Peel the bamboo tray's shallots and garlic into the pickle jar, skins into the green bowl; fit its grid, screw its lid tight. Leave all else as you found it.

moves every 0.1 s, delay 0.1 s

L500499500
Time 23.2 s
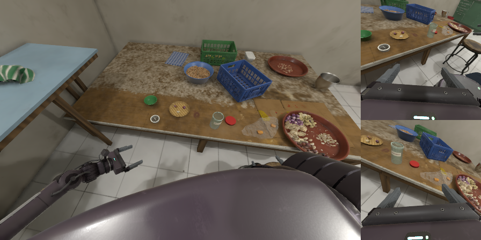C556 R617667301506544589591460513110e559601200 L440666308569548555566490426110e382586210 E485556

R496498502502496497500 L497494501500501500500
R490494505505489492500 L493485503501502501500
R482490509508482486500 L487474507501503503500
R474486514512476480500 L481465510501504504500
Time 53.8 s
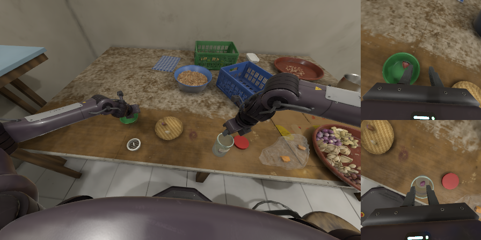C553 R555618328486596523591503542028e623539269 L431644382496579561597488522041e386563285 E505552

R476479540529483519500 L556496488488471492500e555510547
R474496545528484518500 L556497488488470493500e563509544
R479508538524488515500 L557498488489469494500e570497541
R487511525518491511500 L555499487490469496500e576484536
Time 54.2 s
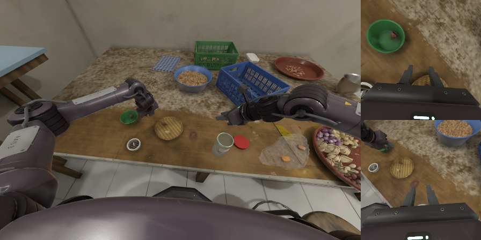C553 R545608345454572551577504564028e629547256 L455643377484589542576484563041e407567305 E505552

R494507511510495506500 L546502487491469498500e576476527
R498503502 L536508489492468499500e573477516
L521515492493468501500e572487507
L509520493494469502500e566502499
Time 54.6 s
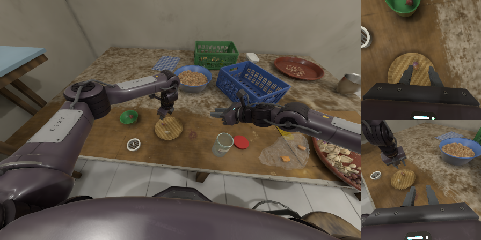C553 R541611352442557558571500571028e629551256 L476645372473595519537492593041e439558316 E505552

L503520495496475502500e556512493
L500516497497483502500e549516489
L499507499499491501500
hold
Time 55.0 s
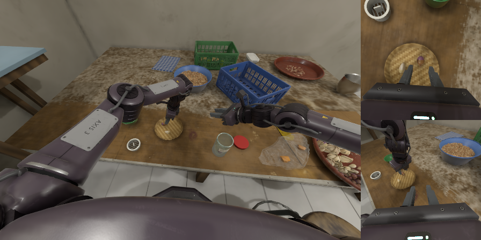C553 R541612352442558558571500571028e629551256 L478653370466594500500500600041e463561314 E505552

hold
hold
L499500498
hold
hold
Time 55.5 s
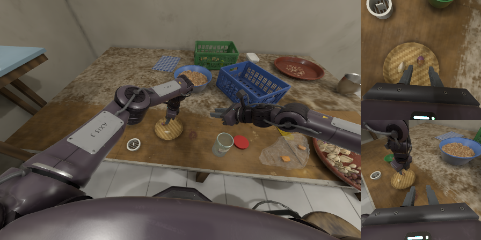C553 R541612352442558558571500571028e629551256 L478654371466594499498500600041e465562314 E505552

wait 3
R498499500 L497499497
hold
R499499499
hold
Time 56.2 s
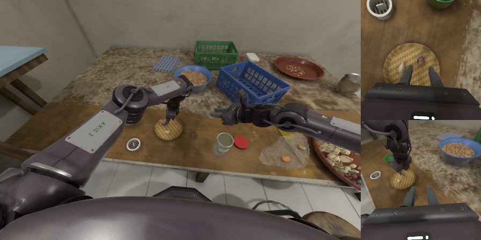C553 R541612352442558558571500571028e629551256 L478654370466594499498500600041e464561314 E505552

hold
L497504498
L496509498
L494513498500501500500
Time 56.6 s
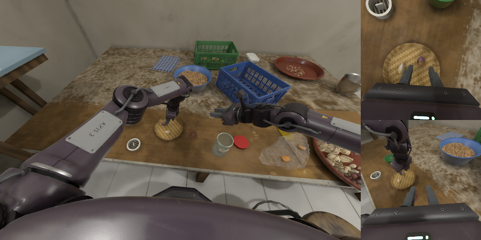C553 R541612352442558558571500571028e629551256 L477655370466594499498500600041e464562314 E505552

L494515498500502500500
L494515498
L495512498
L496509499
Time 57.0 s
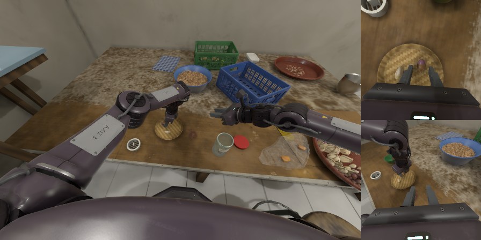C553 R541612352442558558571500571028e629551256 L475662370466594499499500600041e464567313 E505552

L496506499
L498502498
hold
hold
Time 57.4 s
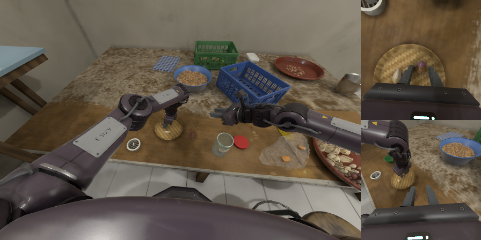C553 R541612352442558558571500571028e629551256 L474664370466594499499500600041e465568312 E505552

hold
R499499500500500500503 L499499499500500500495
hold
hold
L498499498501500500495
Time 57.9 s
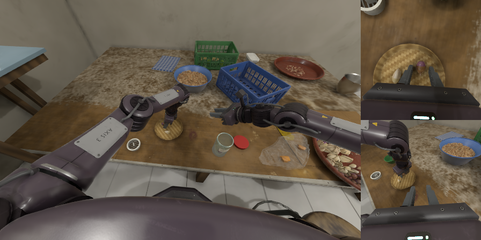C553 R541612352442558558571500571028e629551256 L475664370466594499499500600039e466569312 E505552

L498499498501500500495
L499498498500500500495
L500499498500500500495e504498499
L499499498500500500495e503498499
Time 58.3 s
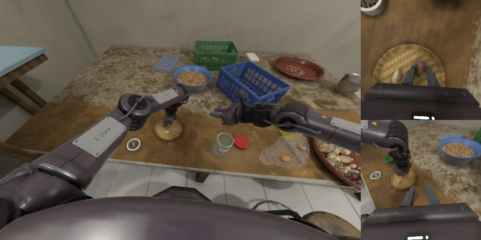C553 R541612352442558558571500571031e629551256 L474664370465594500499500600029e465568312 E505552

L498498498500500500495
L499499498
R500500499 L499499498500500500495
L499499498500500500495
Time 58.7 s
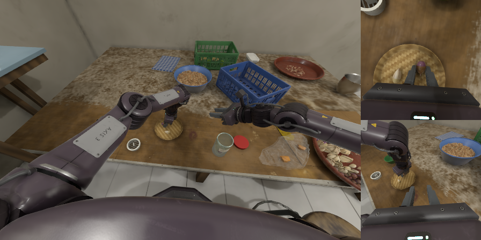C553 R541612352442558558571500571031e629551256 L475664370465594500499500600024e465567313 E505552

hold
R499499499 L499499498500500499504
hold
hold
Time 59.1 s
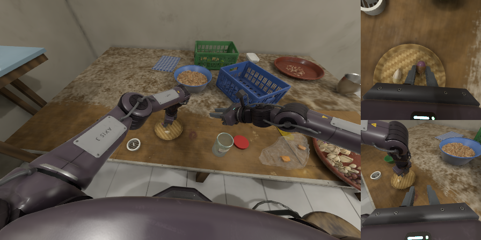C553 R541612352442557558571500571031e629551256 L474664370466594500499500600024e465567313 E505552

hold
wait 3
L499496499
L499491499
L498485497
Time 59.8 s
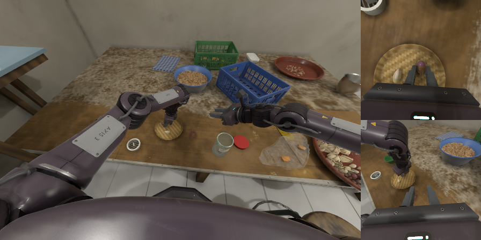C553 R541612352442558558571500571031e629551256 L475664370466594500499500600024e464567313 E505552

L497479496
L498480496499508498500
L499486496497522493500
L499491497496532489500
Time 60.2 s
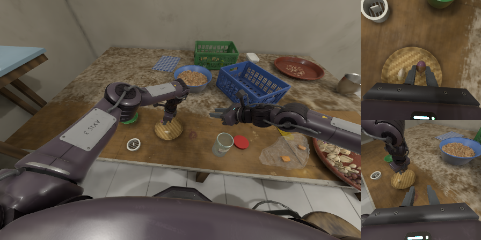C553 R541612352442557558571500571031e629551256 L474656369468595502510501600024e451557317 E505552

L500493497496537488500
L501494496498538489500
L501493496501538489500
R493501500502498499500 L500493496503539490500e463483493
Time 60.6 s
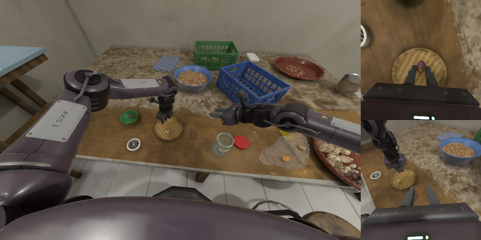C553 R541612352442557558571500571031e629551256 L475653368486599509555500583024e436551317 E505552

R481504500504494498500e495506513 L500494495505539491500
R466508500506490497500e491508524 L500494495507538492500
R453511501509486495500e484509535 L499494495508538493500
R445511502511483494500e478507542 L500492496510538493500
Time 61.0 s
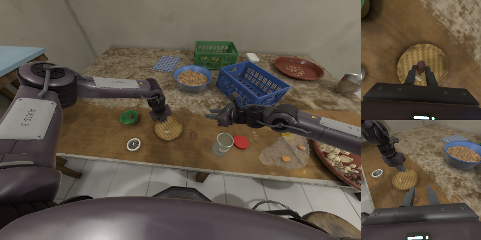C553 R533614352439556556564494576031e627552262 L475651366507598518592486538024e420544312 E505552

R443514501511483494500e474508543 L500493495512537494500e469501485
R444514501511483495500e470509541 L500492495515537495500e467508482
R445514500511483495500e467509539 L500492495517536496500e468510481
R450513501512483494500 L500492495519535496500e472510481
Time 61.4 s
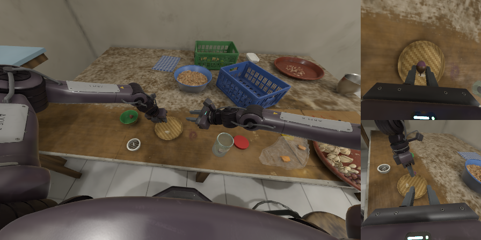C553 R509620353430553547541476588031e616556280 L475647364529592526595476478024e406544305 E505552

R459514502511483494500 L500492496520535497500e476511482
R467514503511483495500 L500491495522534498500e477510481
R473512504511482495500 L500491495524532498500e479512481
R480511503510484495500e485500510 L500492495525531498500e482511482
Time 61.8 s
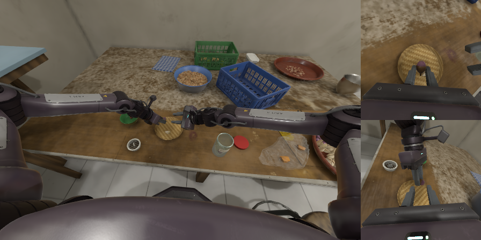C553 R488628354422552535511456589031e599559295 L475644362551580533564491424024e392549294 E505552

R486507503508489496500e482502511 L500491495527530499500e484512482
R492505502505493497500 L500491494529528500500e486510482
R497501501 L499490495530526500500
L500491495528523500500
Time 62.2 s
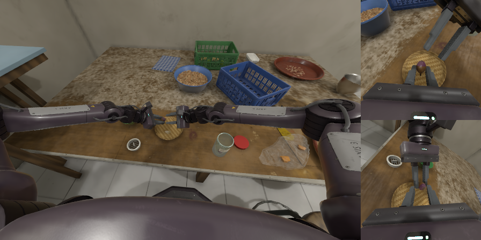C553 R482631355420553529495447584031e595559298 L475640360565566537530522407024e386552288 E505552

L500493495522517500500
L500496497514510500500
L501498499506504500500
hold
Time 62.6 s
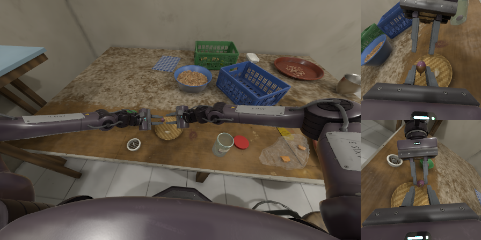C553 R482631356420553528495447584031e594559298 L475638359575553538506553415024e384554284 E505552

hold
hold
L500499499
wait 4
R502499499 L502499500
L502499501
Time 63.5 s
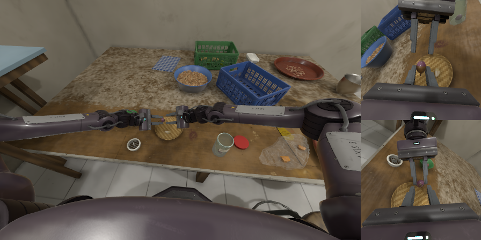C553 R482631355420553529495447584031e594559298 L475638359575553538506553415024e384554284 E505552

hold
hold
hold
R499500500500500500491
R497501501
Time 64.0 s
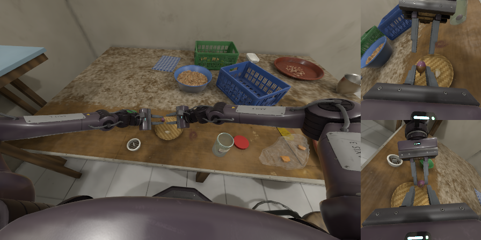C553 R483631355420553529495447584031e595559298 L475638359575553538506553415024e384554285 E505552

R494503501
R492503501
R493503501500500501500
R494503501
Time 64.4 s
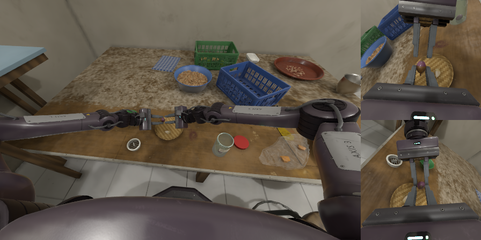C553 R480632356420553528495447585022e592560299 L475638359575553538506553415024e384554285 E505552

R494503501
R495503502
R496503501
R497502501
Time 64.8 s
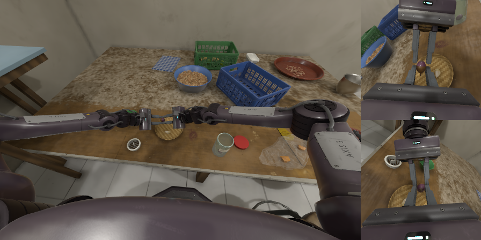C553 R477634357420553528495447585022e590562300 L475638359575553538506553415024e384554285 E505552

R498500500
R499500500
hold
hold
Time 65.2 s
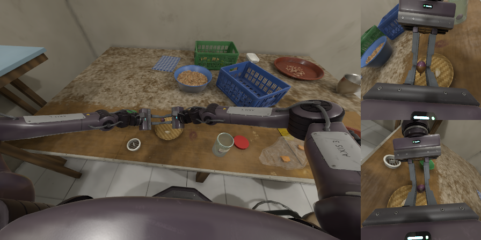C553 R476635357420553528495447585022e588562300 L475638359575554539506553415024e384554285 E505552

R500500499500499500495
hold
R500500499500500500500
hold
R499500499500500500495 L502498499
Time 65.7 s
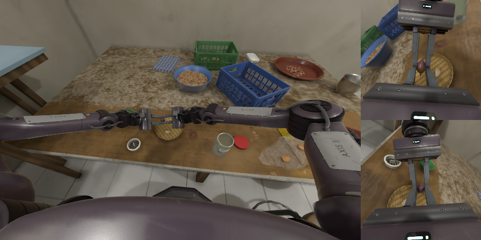C553 R476635357420553528495447585020e588562300 L475638359575554539506553415024e384554285 E505552

R499500499500500500495
hold
R500499499500500500504
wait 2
R499500499
hold
R500500499
R503498498 L500499499
